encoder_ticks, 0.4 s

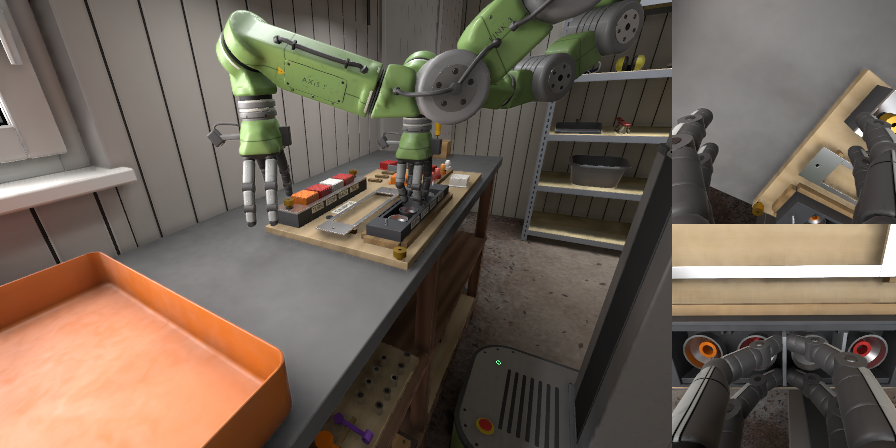R joints -50 -1 48 53 137 123 -84, 375 149 913, 1 1 -100, 1 -100 -1, 0, tips 18 -6 146, 18 8 146, -18 8 146, -18 -7 146. L joints 26 34 -1 77 123 144 -141, 546 427 968, 0 0 -100, 53 -85 0, 126, tips 18 74 147, 18 -74 147, -18 -74 147, -18 74 147. Torso joints 818. Base. Camera 144 801 1152, 52 -75 -40, -83 -55 -6
1483,2031,2598,2654,3607,3452,1095,0,18,-6,146,18,8,146,-18,8,146,-18,-7,146,2345,2440,2039,2928,3450,3684,443,126,18,74,147,18,-74,147,-18,-74,147,-18,74,147,818,0,0,2048

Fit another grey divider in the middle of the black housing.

1482,2037,2584,2652,3617,3436,1105,0,18,4,140,18,-7,138,-18,-8,139,-18,9,139,2346,2442,2038,2926,3452,3682,444,126,18,74,147,18,-74,147,-18,-74,147,-18,74,147,818,0,0,2048
